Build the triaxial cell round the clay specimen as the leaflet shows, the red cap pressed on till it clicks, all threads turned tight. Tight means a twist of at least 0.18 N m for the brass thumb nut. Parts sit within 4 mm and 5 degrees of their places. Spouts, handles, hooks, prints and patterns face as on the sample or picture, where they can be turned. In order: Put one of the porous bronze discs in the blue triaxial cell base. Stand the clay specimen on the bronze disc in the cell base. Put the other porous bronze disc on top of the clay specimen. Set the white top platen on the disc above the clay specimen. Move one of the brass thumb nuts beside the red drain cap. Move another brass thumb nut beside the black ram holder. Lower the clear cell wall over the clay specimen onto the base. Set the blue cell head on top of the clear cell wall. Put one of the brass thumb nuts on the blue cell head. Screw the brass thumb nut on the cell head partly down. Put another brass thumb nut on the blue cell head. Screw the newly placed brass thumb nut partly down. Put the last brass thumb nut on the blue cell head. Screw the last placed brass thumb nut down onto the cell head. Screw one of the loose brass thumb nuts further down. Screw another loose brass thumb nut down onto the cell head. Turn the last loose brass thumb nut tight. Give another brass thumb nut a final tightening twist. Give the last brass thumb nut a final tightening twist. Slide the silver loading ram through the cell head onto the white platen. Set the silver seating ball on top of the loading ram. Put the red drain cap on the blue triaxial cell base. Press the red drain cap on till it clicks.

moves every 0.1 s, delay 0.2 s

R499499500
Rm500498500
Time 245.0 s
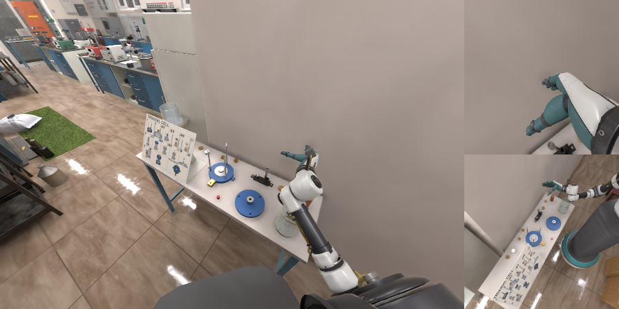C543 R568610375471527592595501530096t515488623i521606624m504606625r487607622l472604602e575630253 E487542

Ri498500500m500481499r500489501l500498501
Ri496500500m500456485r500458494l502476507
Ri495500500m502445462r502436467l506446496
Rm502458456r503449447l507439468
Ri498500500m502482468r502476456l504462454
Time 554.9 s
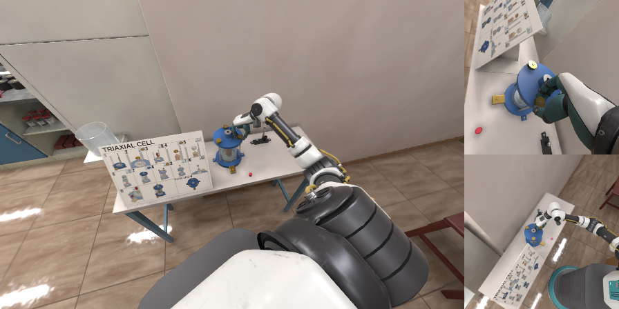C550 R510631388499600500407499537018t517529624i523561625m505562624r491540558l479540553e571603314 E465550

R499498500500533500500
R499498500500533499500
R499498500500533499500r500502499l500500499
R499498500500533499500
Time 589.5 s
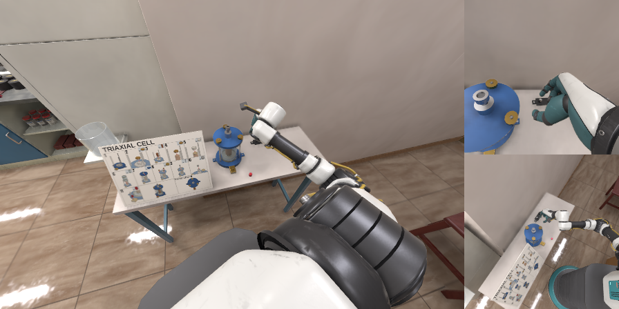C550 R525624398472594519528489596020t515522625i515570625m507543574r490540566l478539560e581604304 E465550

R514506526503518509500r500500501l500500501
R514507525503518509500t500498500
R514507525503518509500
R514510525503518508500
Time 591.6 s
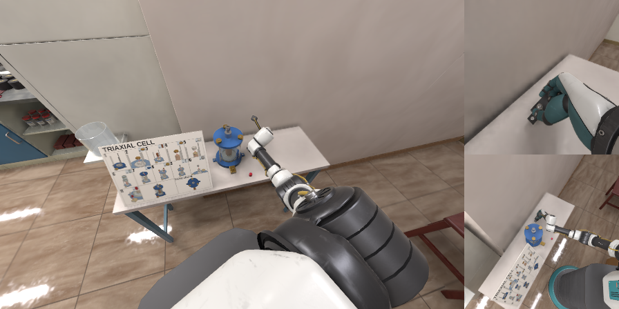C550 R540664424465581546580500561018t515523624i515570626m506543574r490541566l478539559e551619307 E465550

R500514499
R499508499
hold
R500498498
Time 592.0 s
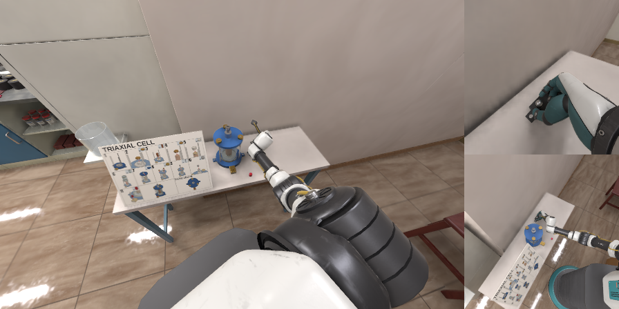C550 R540671424465581547580500561018t515523624i515570626m506543574r490541566l478539559e548619307 E465550

Rt500505500i500494500
hold
Rt500505500i500494500
Rt500504500i500494500
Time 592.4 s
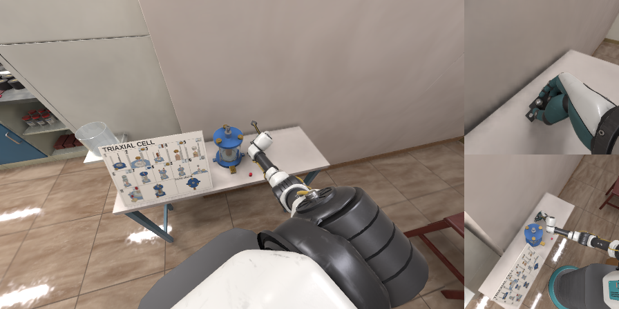C550 R540671424465581547580500561015t515526624i515567626m506543574r490541566l478539559e548619307 E465550

Rt500504500i500494500
Ri501494500
Rt500504500i501495500
Rt500502499i501495498
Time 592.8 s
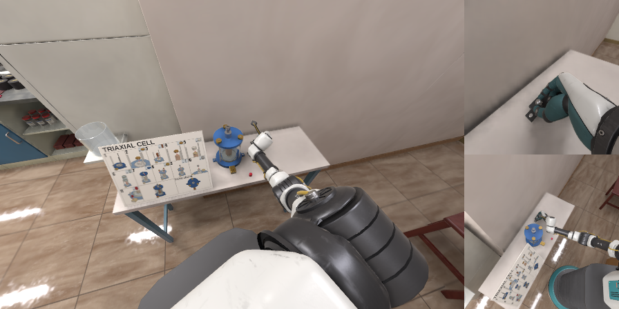C550 R540671424465581547580500561006t515530624i516561626m506543574r490541566l478539559e548619307 E465550

Rt500505498i500493497m501500497r500500497l501500498
hold
Rt501508498i501494498m500500497l501500497
Ri501494499m500500497r500500497
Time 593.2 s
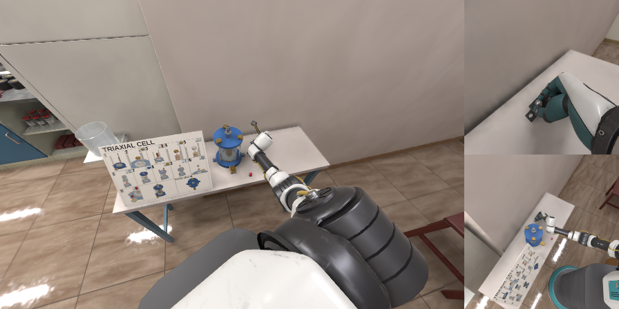C550 R540671424465581547580499561006t515530624i516558625m506543573r490541565l479539558e548619307 E465550

Rt501507499m500500497l500500498
hold
R500490499i501493498m500500497r500501498l500501498
R500476499
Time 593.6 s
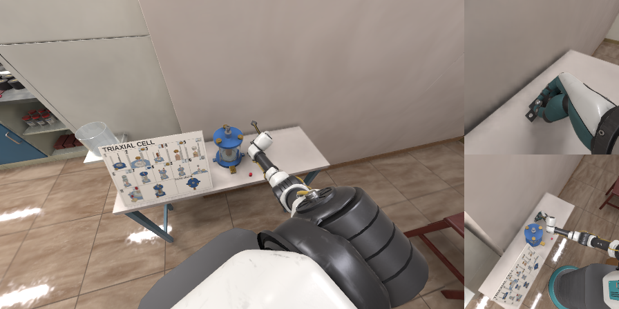C550 R540671424465581547580500561005t515531624i516559626m506543569r490540561l479539556e548619307 E465550

R500460499
R499449499
R499442498
R496440496
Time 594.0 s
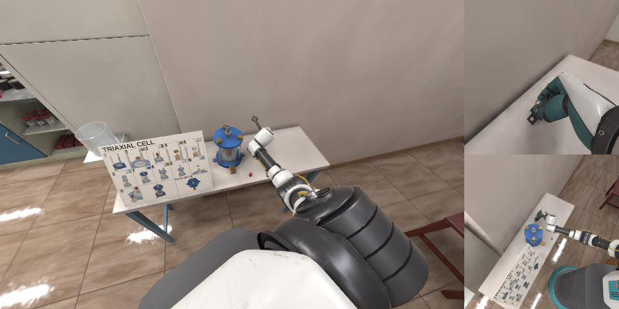C550 R540662424465581547580499560005t515531624i516559626m507544567r491541560l479540554e551619306 E465550

R489444492500499500500
R479450485500497500500
R470457478500496500500
R463463473500496500500
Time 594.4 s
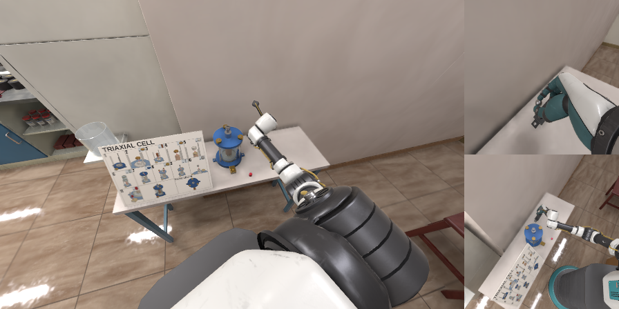C550 R537641422464581547579499561005t515531624i516559626m507544567r491541560l479540554e558616307 E465550

R460467471500496500500
R458469471500495500500
R458470471500495501500
R458470471500495501500
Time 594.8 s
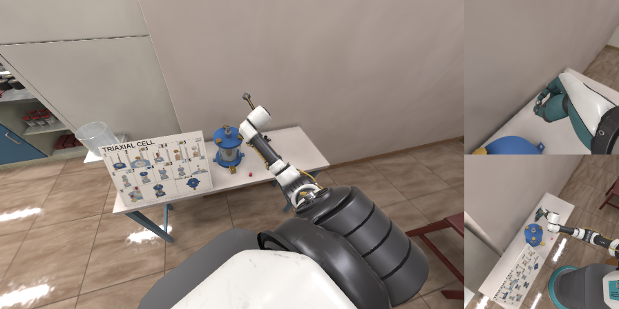C550 R524627412462581545576499565005t515531624i516559626m507544567r491541560l479540554e557617306 E465550

R460471471500495500500
R460471472500495500500
R463476474500496500500
R466484476500496500500
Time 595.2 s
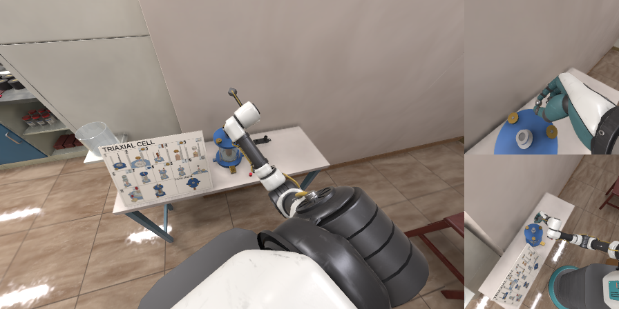C550 R509616401459581543572499570005t515531624i516558626m507544567r491541560l479540554e545622304 E465550

R474495481
R484508488500498500500
R494512495
hold
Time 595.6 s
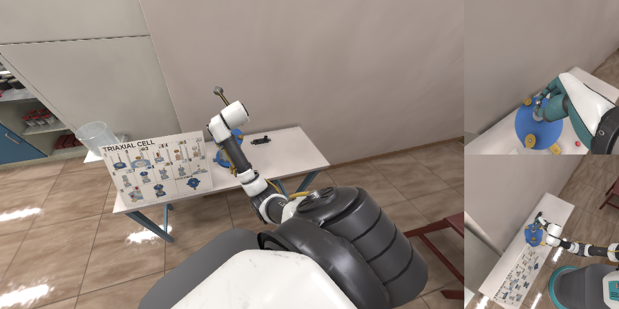C550 R497612393457581541569499573005t515531624i516558626m507544567r491541560l479540554e529625300 E465550

R500501499
hold
hold
hold
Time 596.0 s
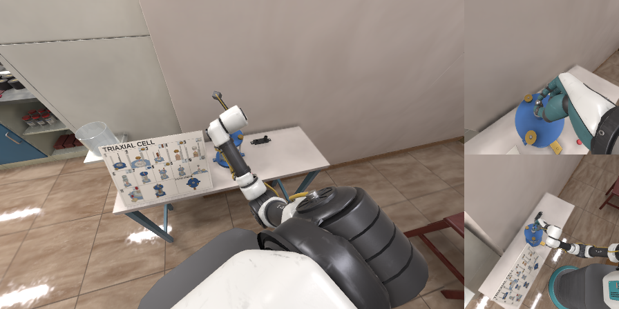C550 R496615393457581541568499573005t515531624i516558626m507544567r491541560l479540554e528626297 E465550

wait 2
R500499498499500500500
R500501498
R500503498
R500504499
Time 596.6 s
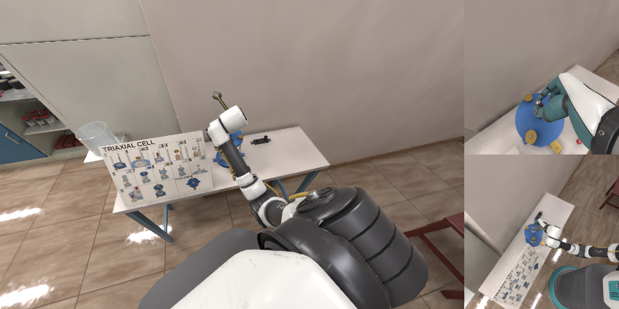C550 R496615393457581540568500573005t515531624i516558626m507544567r491541560l479540554e528626297 E465550

R500504499
R499503499
hold
hold
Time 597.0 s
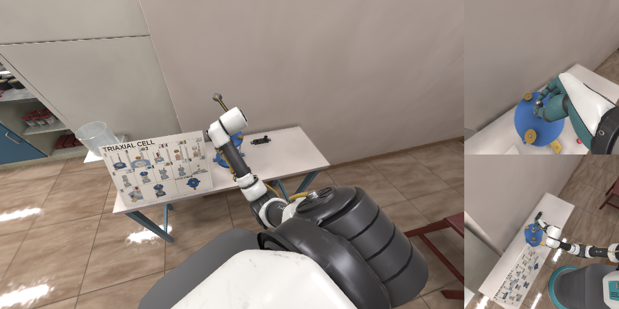C550 R496617393457581540568500573005t515531624i516558626m507544567r491541560l479540554e529627297 E465550

R500499498
hold
Rt501505499i500495499r499500499
Rt500502500i500498500r500500499
Rt500499500i500501500r501500500
Rt500497500i500503500r500500501
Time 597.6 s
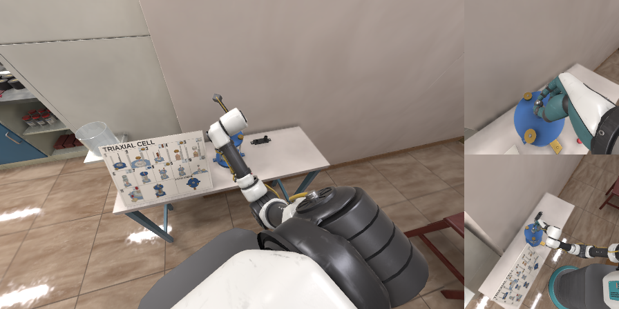C550 R496618393457581540568500573006t516531624i516559626m507543567r490541560l479540554e529627296 E465550

Rt500495499i500505499
Rt500492500i499511499m500500502r499500502l500500502
Rt500497500i499509499m500500505r500500503l500498503
Ri499505500r500501503
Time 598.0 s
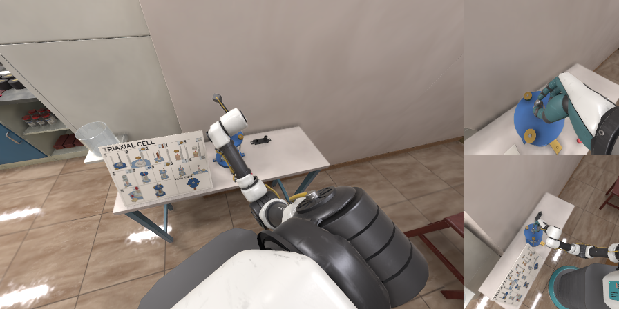C550 R496618393457581540568500573011t515527624i516562626m507543567r490541560l479540554e529627296 E465550

Rt500502500i499500500m500500505r500500502l500499503
Ri500498500m500500502r500500502
Rm500500502
Rr500500502l500500501
Rr500499501
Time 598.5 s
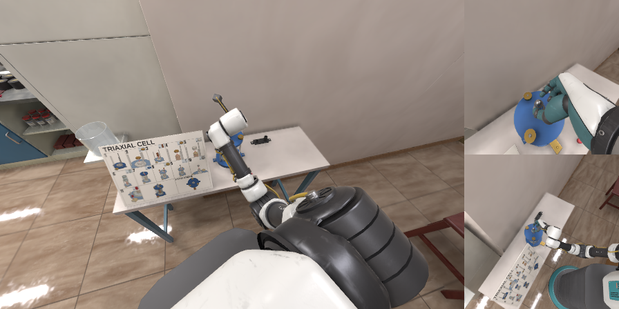C550 R496618393457581540568500573015t516525624i515568625m507543573r490541565l478539559e529627296 E465550

hold
R500490498m500501501r500499501
R501476496
R507475487501499500500t500498500i500502500
R515491473501498500500
R522514461500497500500
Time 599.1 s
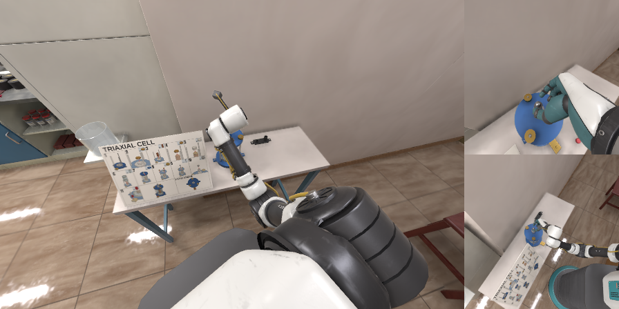C550 R497613392457581540568500573016t516525624i515568625m507544574r490540566l478539559e528626298 E465550

R524527457500497500500
R524533457500497500500
R523536459
R523537462500498500500
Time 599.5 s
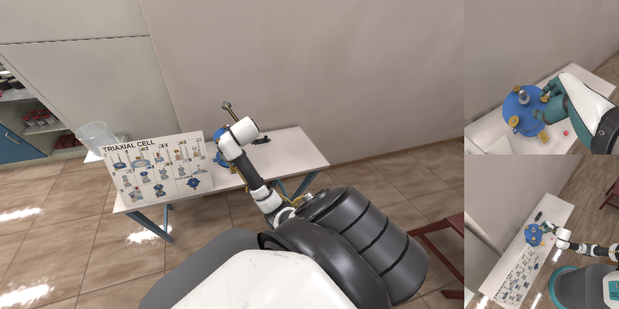C550 R505619378456581539565499576019t515523624i515570625m507544574r490540566l478539559e541630289 E465550

R523540465500497500500
R522544472500497500500
R521548483500497500500
R520551492500497500500
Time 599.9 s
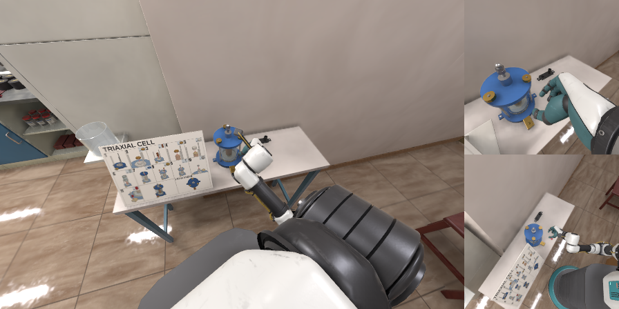C550 R514634365454581538563499578019t515523624i515570625m507544574r490540566l478539559e562630270 E465550

R519552499500497500500
R516548502500498500500
R513544503500498500500
R509535502
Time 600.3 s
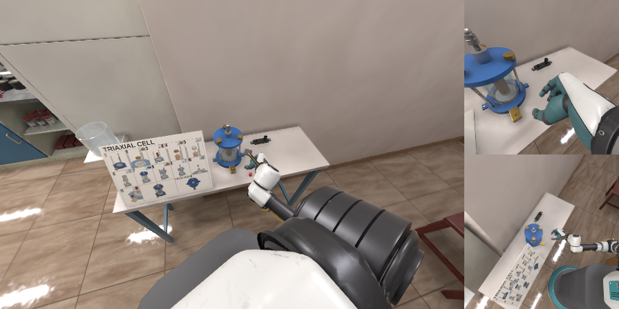C550 R522653362453580536560499580019t515523624i515570625m507544574r490540566l478539559e577623261 E465550

R506528501500499499500
R503519500
hold
R499502500
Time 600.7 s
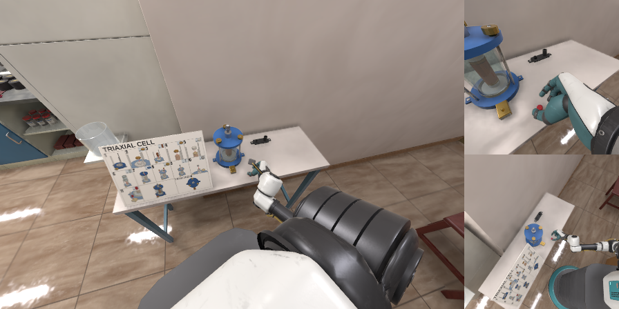C550 R525667362452581535559499581019t515523624i515570625m507544574r490540566l478539559e578622258 E465550

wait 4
R499499501
R498499502
hold
hold
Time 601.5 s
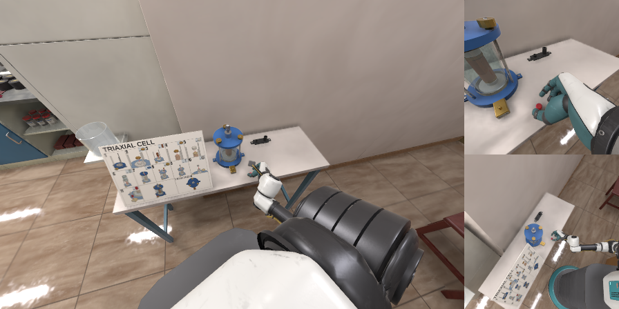C550 R526668362453581535559499581019t515523624i515570625m507544574r490540566l478539559e577623258 E465550

hold
R499506500499500500500
R499514499
R499517499
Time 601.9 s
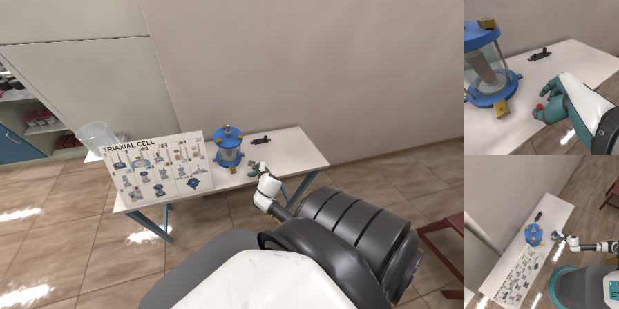C550 R525668363453581535559499581019t515523624i515570625m507544574r490540566l478539559e577623258 E465550

R498514499
R498507500
hold
hold
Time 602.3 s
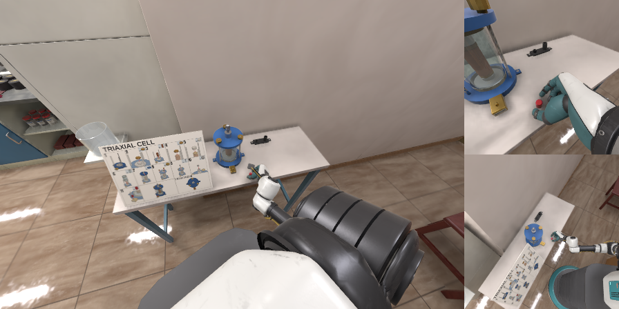C550 R525675363452581534559500581019t515523624i515570625m507544574r490540566l478539559e574624257 E465550

Rt500506500i500495500
hold
Ri500495500
Rt499505500i500495500
Ri500495500
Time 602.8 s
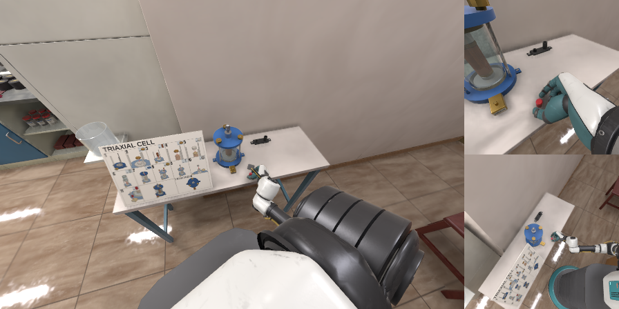C550 R525675363452581535559500581013t515527625i515567625m507544574r490540566l478539559e574625257 E465550

Rt500504500i501495500
Rt500505500i500495500
Rt500502499i500498499
Rt501506498i501494498m500500498r500500498l501501499
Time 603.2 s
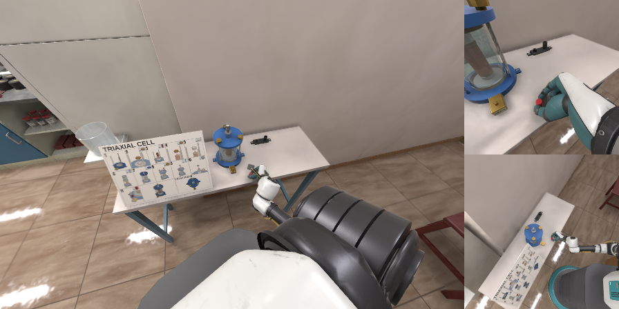C550 R525675363452581535559500581006t515532625i515562626m507544574r490540566l478539559e574625257 E465550

Rt501510496i502490496m500500497r500500497l501501497
Rt501512496i502489496m500500497
Rt501511497m500500497r500500497
R499499500i501490497m500500497r500500497l500500498
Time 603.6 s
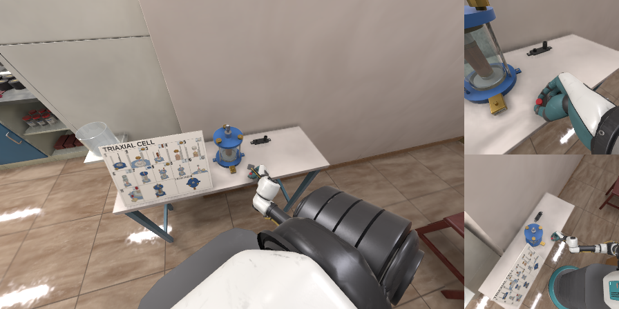C550 R525675363452581535559500581004t515533624i516560625m507544573r490540565l479539558e574624257 E465550

Rm500500497l500500498
Rm500500497r500500497l500501498
hold
R498492500499499500500m500500497r500500497l500501498
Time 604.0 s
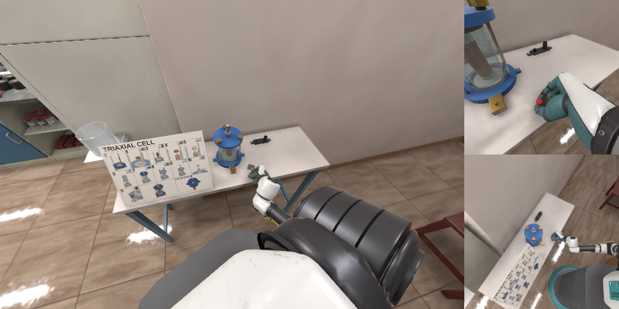C550 R525675363452581535559500581004t515533624i516560625m507544569r491540561l479540555e574624257 E465550

R496480501
R487470504500495500500m500500497r499501498l500501498
R474468508500491500500
R462472511500487500500m500500497l500501498
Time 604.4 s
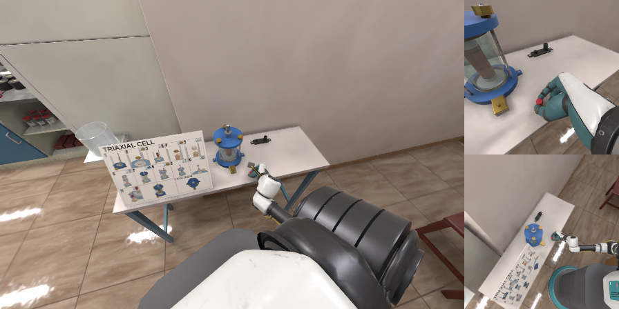C550 R525671363452581533558501582004t515533624i516560625m507544566r491540558l479541553e575624258 E465550

R456479512500485500500m500501498r500501499
R458489512500485500500
R463499511500487500500
R474508508500490500500r500502499
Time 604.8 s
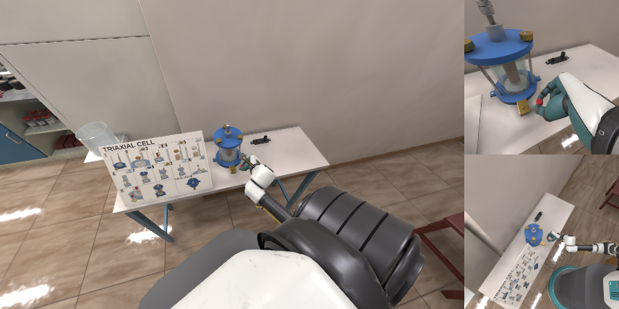C550 R511661366447581525543500590004t515533624i516560625m507545563r490541557l478542551e570627262 E465550

R485514504
R494513501
R498507499
hold
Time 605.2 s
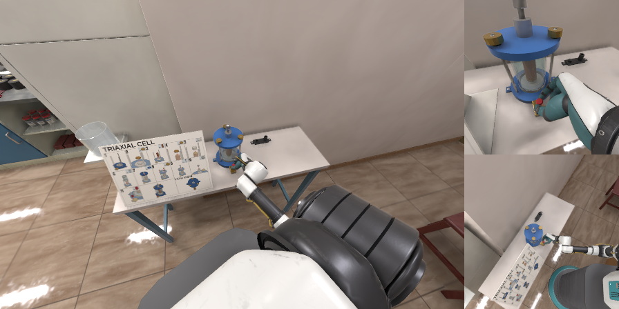C550 R502665369444581519533501595004t515533624i516560625m507545562r490543556l478542550e561630266 E465550

hold
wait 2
R499500500
R499501499
R499503499
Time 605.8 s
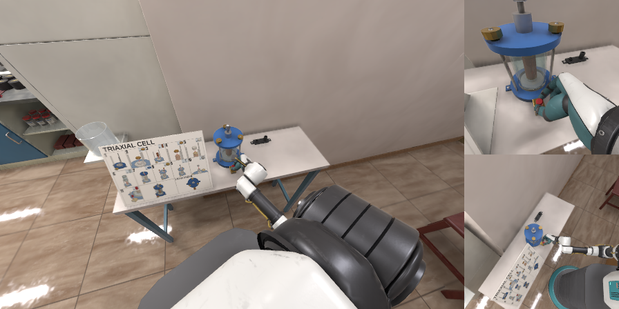C550 R502666369444581519533500595004t515533624i516560625m507545562r490543556l478542550e560631265 E465550

R499504499
R499505500
R499505500
R499505500
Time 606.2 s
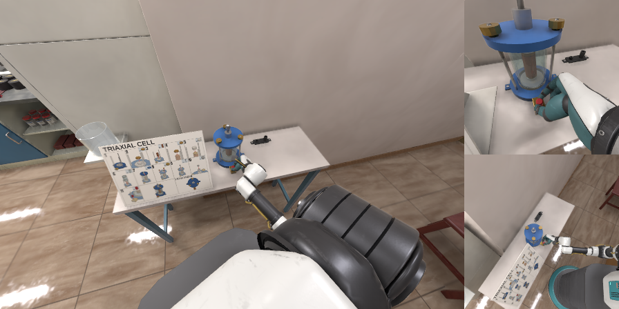C550 R502668368444581519533500595004t515533624i516560625m507545562r490543556l478542550e559631265 E465550

R499505500
hold
hold
hold
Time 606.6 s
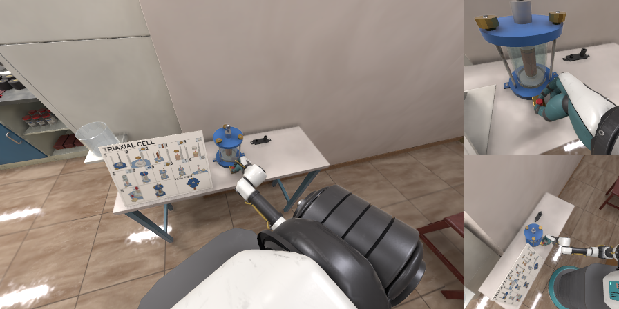C550 R502670369444581519533501595004t515533624i516560625m507545562r490543556l478542550e558631265 E465550

Rt501508498i501492498
Rt500503499i500497499
Rt500499500i500501500
Rt500497500i500503500
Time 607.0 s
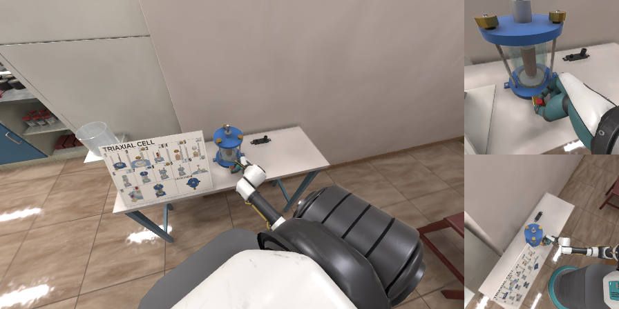C550 R502670369444581519533500594005t515533624i516560625m507545562r490543556l478542550e558631265 E465550

Rt500496500i500504500
hold
Rm500500502r500499502l500499501
Rt500499500i499502500m500499506r500497503l501498505
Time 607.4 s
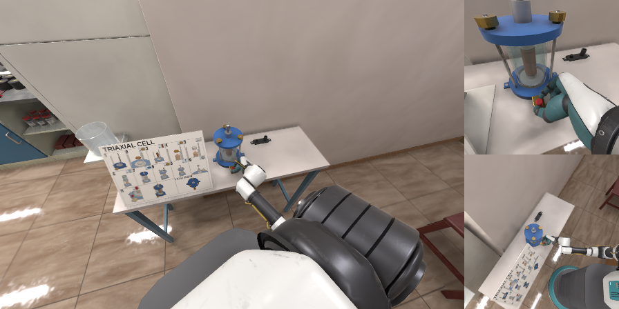C550 R502670369444581519533500594010t515530624i516563625m507545562r490543556l478542550e558631265 E465550

Rt500499500r500498506l500498504
Rm499499507r500499504l501498506
R499497499m499500504
R499489498m499501503r500500502l501500504
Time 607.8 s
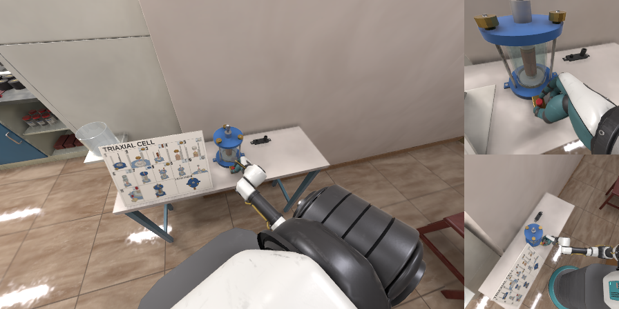C550 R502670369444581519533500594012t515528624i515566625m507544568r490541560l478540554e558631264 E465550

R498481496m500500502r500500502l500500502
R497482491m500500502r500500502l500500502
R496490486m500500502r500500502
R496497487m500500502r500500502
